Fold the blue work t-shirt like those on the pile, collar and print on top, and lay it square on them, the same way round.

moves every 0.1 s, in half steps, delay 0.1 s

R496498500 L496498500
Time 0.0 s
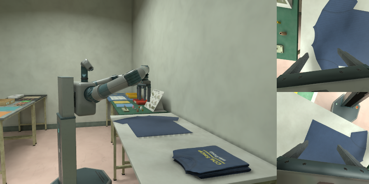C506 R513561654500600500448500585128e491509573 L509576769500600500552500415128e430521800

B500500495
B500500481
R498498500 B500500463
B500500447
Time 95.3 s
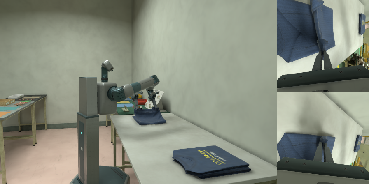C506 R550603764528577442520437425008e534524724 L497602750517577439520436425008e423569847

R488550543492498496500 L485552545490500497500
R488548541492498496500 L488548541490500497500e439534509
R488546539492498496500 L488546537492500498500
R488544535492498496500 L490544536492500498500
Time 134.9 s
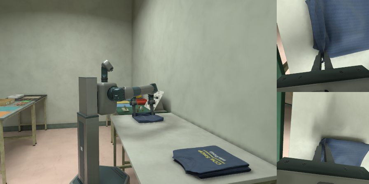C506 R542625795508598479532478408010e537539724 L490625777507598479532478408010e424563848

R505452478512500505505 L505454478512500505505
R505450476512500505500 L505452476512500505500
R506450472514500505505 L506450472514500505500
R508450468514500505500 L508448470514500505500
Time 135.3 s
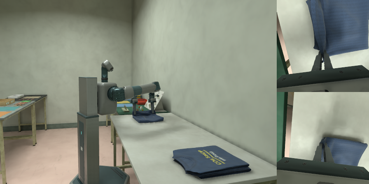C506 R543618792506599486532485407009e543533716 L490618774505599485532484407009e432557845

R510448466514500507500 L508448466516500505500
R510448464516500507500 L510450464516500505500
R510448462516500507500 L510450462516500505500
R510452461516500505500 L510452461516500505500
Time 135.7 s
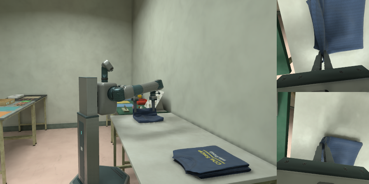C506 R545611787503600492532492406009e548529708 L492611769503600492532492406009e439551842

R510454461514500505500 L510454461516500507500
R512456461514500505500 L512456461516500505500
R512460461514500507500 L512460461514500505500
R510464462512500505500 L512464463512500505500
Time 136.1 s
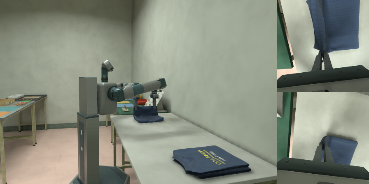C506 R547603781500600502533502405009e554525694 L494603763499600502533502405009e453542833

R510466464512500505500e519484441 L510466464512500505500
R508470468510500505500e517490447 L508470468510500503500
R508474472510500505500e515492455 L506476472510500503500
R503484480 L503484480
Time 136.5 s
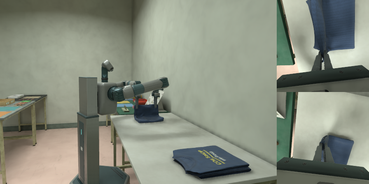C506 R548599776498600507532508406009e557523686 L496599758497600507533507406009e459537828

hold
hold
hold
hold
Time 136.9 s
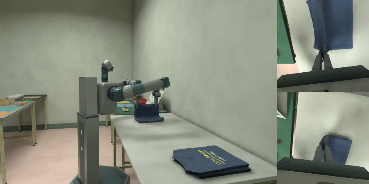C506 R549597773496599510532511406009e558522682 L496597755496599510532510406009e462535824

hold
hold
R498498500
R498498502
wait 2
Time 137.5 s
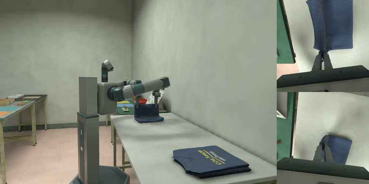C506 R549597773497599510532511406009e558522682 L496597755497599510532510406009e462535824

hold
hold
R501486490502502500500 L501488488502500500500
R503476478504502500500 L503476478504502500500e515462477
R506466468 L508466466506502502500e522436463
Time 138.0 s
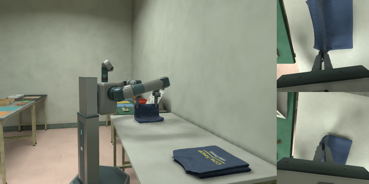C506 R549597774497599510532511406009e558522682 L496597755497599510533510406009e462535824

R508460462506502502500 L508460460506502502500e524434457
R510458461506502502500 L510458459506502502500e527444453
R510456461506502502500 L510456459506502502500
R510454461506502502500 L510454459506502502500
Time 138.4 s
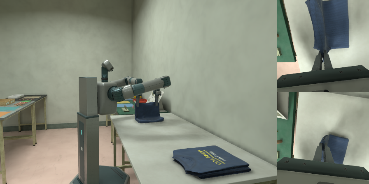C506 R551591768496599514531514406009e560519673 L498591749495599513531514406009e467523816

R510450459508502502500 L510452459508502502500e523444447
R512448457508502502500 L510448459508502502500e517428443
R512446457508502502500 L512446461508502502505e513428443
R512444457508502502500 L512444463508502502500
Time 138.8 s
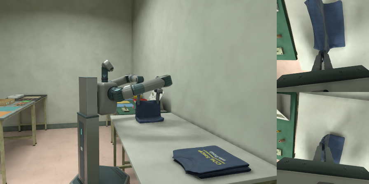C506 R553584762495598517530518406009e560517665 L500584743494598517530518406009e470516809

R512442457508502502500 L510444466508502502500
R514440459508502502500 L510442470508504500500e505442446
R514438459510504503500 L509440474510504501500e497430446
R514436459510506503500 L507436476510506503500e493428446
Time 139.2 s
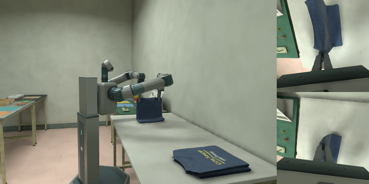C506 R556574754494597522528523407009e560515653 L503574737493597522528523407009e471503798

R514432457510510503500 L509432478510508503500e489428445
R516430457508512502500 L509430482510512503500e485428445
R516428459508512502500 L511428485510512501500e483434447
R516430463508512502500 L511430489510514501500e481436447
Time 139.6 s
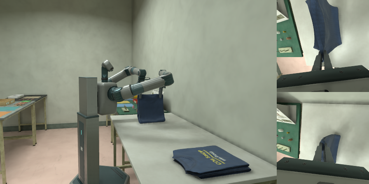C506 R558565748494596527524528407009e560513646 L504565734493596526524527407009e470494791

R516432467510514503500 L511434491510514501500e479438449
R516440471510516503500 L510440495510516503500e481446453
R515446477510518503500 L512446501510518501500e478450457
R517452481510522501500 L513452511512522501500e476454465
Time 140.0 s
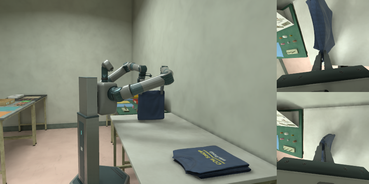C506 R562554742495594533516533407009e558510637 L507554732495594532516533407009e466482781

R519456485512524501500 L517456525512524501500e475462479
R521458489512528499500 L518460537512526499500e471464488
R521464491512528499500 L519462549512528499500e468466496
R522466493512530499500 L521466557512530499500e470472506
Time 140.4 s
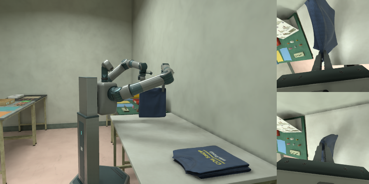C506 R565548740498592538505538408009e557509633 L510548735498593538505538408009e462477779

R522470495512530499500 L523470561512530499500e477484519
R522474499512530499500 L525476563512530499500e485496525
R522478501512530499500 L527478564512530499500
R522482505512530499500 L529482564512530499500
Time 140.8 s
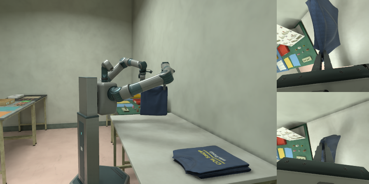C506 R569543739506590544490544411009e555508629 L514543744505590543491544410009e457473781

R520484507512528497500 L531484562512528497500
R520488509510528497500 L533488562512528497500
R519488511510528495500 L535490562512528495500
R519490513510528495500 L536490566512528495500
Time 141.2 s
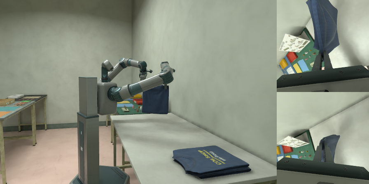C506 R572541740514587548477550416009e555508627 L519541754513587547477549416009e455474787

R519490517510528495500 L538490566510528495500
R517492517510528497500 L540492566510528497500e488514541
R517492519510526497500 L541492564510526497500e488514539
R517492517510526497500 L541494564510526495500e488516539
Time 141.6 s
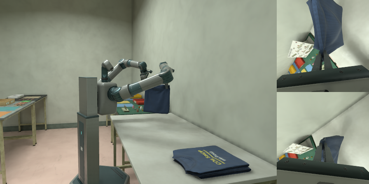C506 R576540742524583550465555425009e554506627 L526540766524584550465555424009e453477795

R519494517510526495500 L541494560510526495500e488518541
R517494517508526494500 L541496560510526495500e488520541
R517496519508524494500 L539496558508524494500e490520539
R515496519508522494500 L539498556508522494500
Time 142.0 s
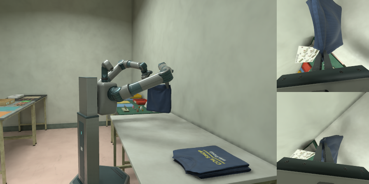C506 R579540745532580550457559432009e554505629 L533540774531581550457559432009e451478800

R515496519508520494500 L537498554506522494500
R515498519506520494500 L537498552506520494500e496536544
R515498521506520494500e498486528 L537496552506520492500
R513498523504520494500 L537496550506518492500
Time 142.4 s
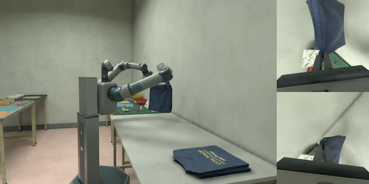C506 R582539748540577549451563440009e554504631 L539540783539578549451563439009e449482806

R511496523506518494500 L535498548506518492500
R511496521506518494500 L534498544506518494500
R511496519506516494500 L532498542504516494500
R511496521504516494500 L532498540504516494500
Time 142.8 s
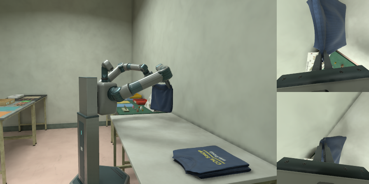C506 R585540751547575547447566447009e554502636 L545540791547575547447566447009e448486812

R511496521504516494500 L532496540504514494500
R509496521504514494500 L528498538504514496500
R507498518504514496500 L526498535504514496500
R507498516504512496500 L524498531504514496500
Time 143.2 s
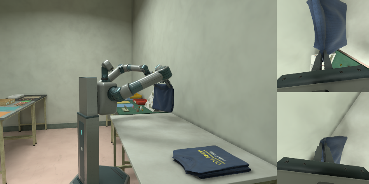C506 R587539755553572544445569454009e554500641 L552540797553573544444569453009e446491817

R505498516504512496500 L523496527504512496500
L515496519
L507496510502504498500
hold
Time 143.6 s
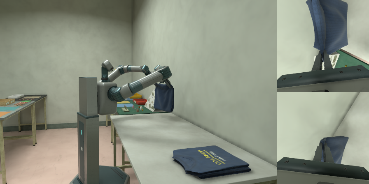C506 R588540757557571542443571458009e554500644 L555540802556571542443570457009e446493819

hold
L496498500
hold
hold
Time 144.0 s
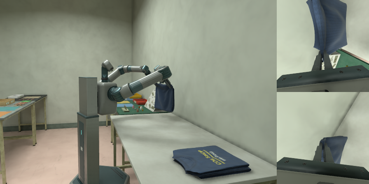C506 R588540757557570542443571458009e554500644 L556539802557571542443571458009e446493819

hold
L496498502
R496496502
hold
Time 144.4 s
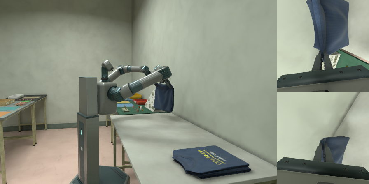C506 R589540757557570542443571458009e554500644 L556540802557571542443570458009e446493820

hold
hold
L496498500
hold
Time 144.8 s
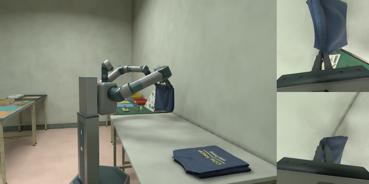C506 R588539758557570542443571458009e554499644 L556540802557571542443570458009e446493820

B500499500
B498495499
B496490497
B493485496
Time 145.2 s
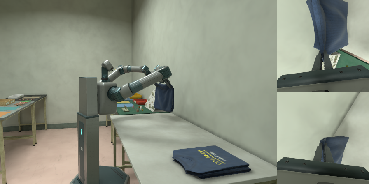C506 R589540757557571542443571458009e554499642 L556540801557571542443570458009e446493818

B491480495
B488474493
B486469492
R500498496 B484465490
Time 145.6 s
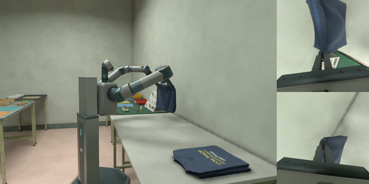C506 R592539743558570541442571459009e556499628 L560540789557571541442570459009e451493806

B482460489
B480456488
B478452487
B476448486
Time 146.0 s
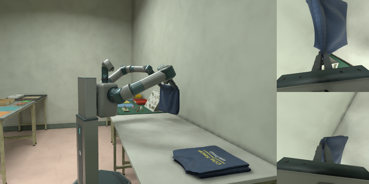C506 R597539723559570539441571461009e557499611 L566540769558571539441570461009e457493791

B475444485
B473442484
B472439483
B471436483
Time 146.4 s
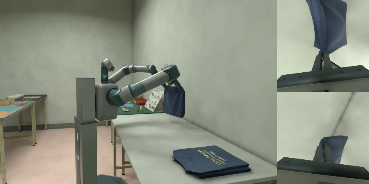C506 R604540685561570536439571464009e558500571 L575540733560571536439570464009e469493757

B470434482
B468433482
B468431481
B468430481
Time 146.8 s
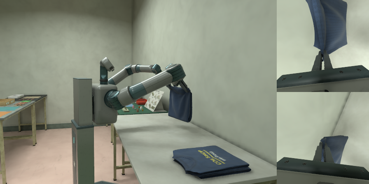C506 R609540650563570534438571467009e558500543 L582540699562571534437570466009e476493732

B468429481
B467429481
B467430481
B468431481
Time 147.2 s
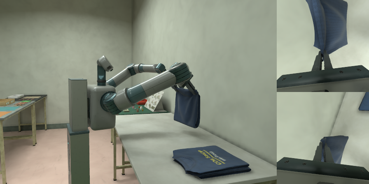C506 R613540602564570530436571471009e555500494 L589540652564571530436570470009e486493688

B468432481
B469433482
B470435482
B471437483
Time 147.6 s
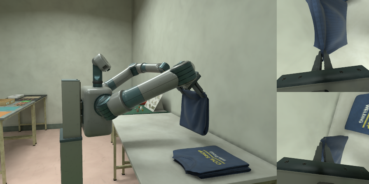C506 R613540566566570527435571474009e552500465 L592540617565571527434570473009e490493661

B472440484
B474442485
B476446485
B477449486
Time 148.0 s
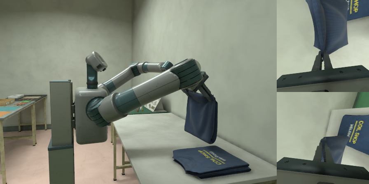C506 R613539529567570524434571477009e546500431 L594540581566571524433571477009e494493630

B479454487
B481458489
B483462490
B484466491
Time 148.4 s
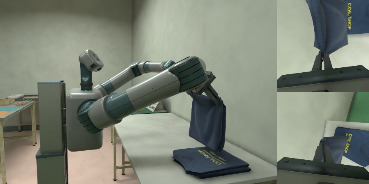C506 R611539497568570521433571480009e540500400 L594540550567571521432571479009e497493601

B487471492
B489477493
B492482495
B494487497
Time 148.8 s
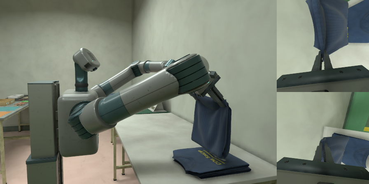C506 R609539480568570519432571481009e536500386 L594540533568571520432571481009e497493588

B497492498
hold
hold
hold
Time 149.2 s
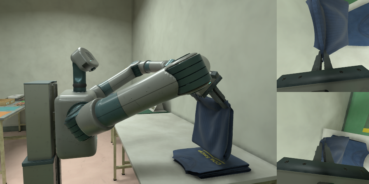C506 R609540476569570519432571482009e536500383 L594540530568571519432571481009e498493586

hold
hold
hold
hold
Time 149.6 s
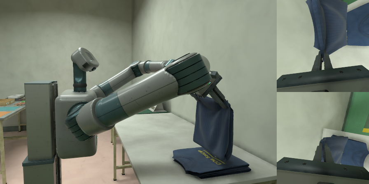C506 R609539476569570519432571482009e536500383 L594540530568571519432571481009e498493586

hold
hold
hold
hold
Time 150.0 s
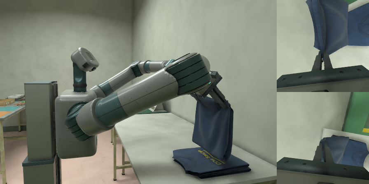C506 R609539476569570519432571482009e536500383 L594540530568571519432571481009e498493586

hold
hold
hold
hold
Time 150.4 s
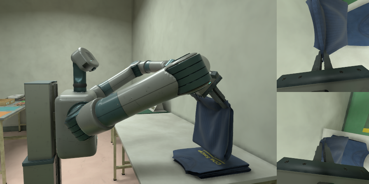C506 R609539476569570519432571482009e536500383 L594540530568571519432571481009e498493586

hold
R506498504 L504498504
R514498509 L513498511
R523498515 L523498515
R529498520 L529500518
R533500522 L533500520
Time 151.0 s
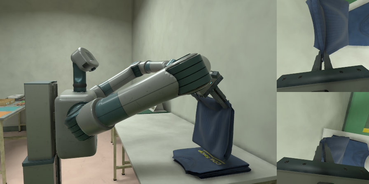C506 R611540478568571519432571482009e537500386 L596540531568571519431570481009e498494586

R537500520 L535502522
R539502522 L539502522
R543504522500498498500 L541502524
R545504525 L543504524500498498500
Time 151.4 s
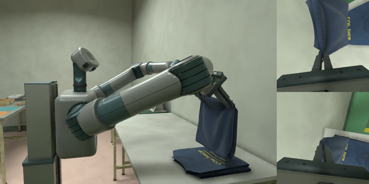C506 R617540481568571519432571481009e539501389 L602540534568571519431570481009e500496585

R547504525e518508541 L545506527
R547506527 L547508527
R549508525500500500500 L547508527e519520485
R549508527 L547506527
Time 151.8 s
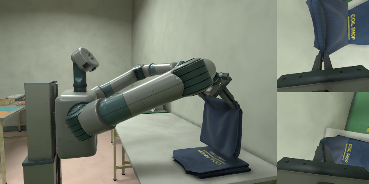C506 R625542485568571519432571481009e542503396 L610542538568571520432570480009e503500584

R551508525 L549508525
R549510525 L547510525
R549512525 L547512525
R549512525500498498500 L547512525
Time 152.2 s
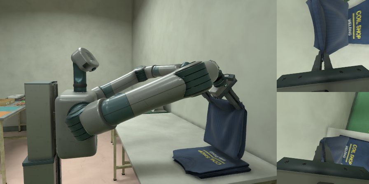C506 R633543488568571519432570481009e545504402 L617543542568571520432570480009e505502582

R547514523 L545512525
R545516523 L543514522500498498500
R543516520 L541516520
R539518518 L539518520
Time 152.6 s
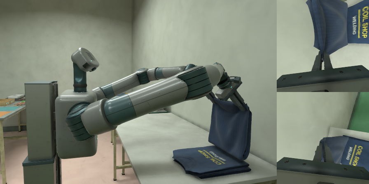C506 R642546492568571520432571480009e548508410 L626546546568571520432570480009e509507578

R537516518 L537518518
R533518516 L533518516e520522473
R531516516 L529518514
R527514514 L525516513
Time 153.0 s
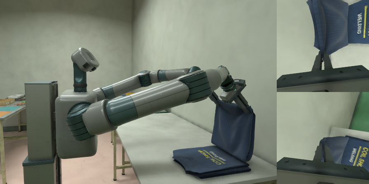C506 R648549495568571520432571480009e549511414 L632549548568571520432571480009e511510576

R523512511 L521512511
R516508509
hold
L500500502
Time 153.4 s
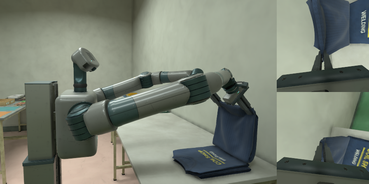C506 R652552497568571520432571480009e551513419 L636552550568571520432571480009e513512573

hold
hold
R496498500 L496498500
hold
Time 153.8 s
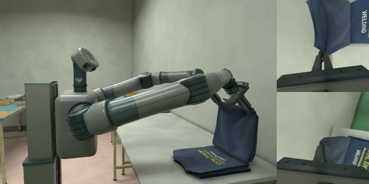C506 R652552497568570520432571480009e551514419 L636552550568571520432571480009e513513573

hold
hold
hold
hold
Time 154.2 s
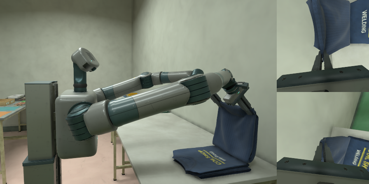C506 R652552497568571520432571480009e551514419 L636552550568571520432571480009e513513573

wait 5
R496502500 L496502500
R496506500 L496506500
R496510500 L496510500
R494514500 L494512500
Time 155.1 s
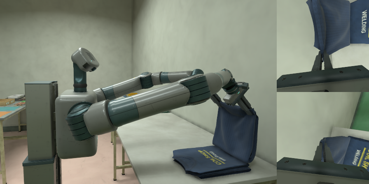C506 R652553497568570520432571480009e551514419 L636553550568571520432571480009e513513573

R492516500 L492516500
R492518500e502508500 L490518499
R490518497 L490520499
R488520497 L488520499
